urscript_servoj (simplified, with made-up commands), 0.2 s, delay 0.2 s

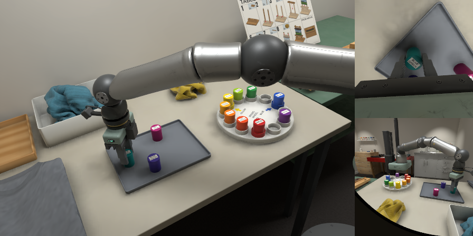R joints 34 73 -17 38 16 70 -4, 603 -456 800, 0 -1 -100, -65 -76 1, 33. Torso joints 483. Base. Camera 715 156 1361, -34 -73 -60, -87 48 -9
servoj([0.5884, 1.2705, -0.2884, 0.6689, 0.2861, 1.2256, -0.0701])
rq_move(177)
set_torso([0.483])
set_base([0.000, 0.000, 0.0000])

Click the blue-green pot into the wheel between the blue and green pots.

servoj([0.5870, 1.2102, -0.2910, 0.6854, 0.2781, 1.2697, -0.0714])
rq_move(255)
